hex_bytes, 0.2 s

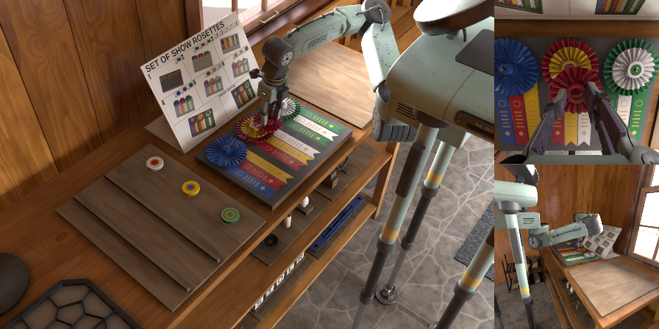R 66 1029 1194, -8 99 7, 65 -1 76, 33. Base. Camera 1132, 0 72 69, 100 0 0

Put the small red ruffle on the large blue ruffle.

8A65D881680B7A8803C32800800800
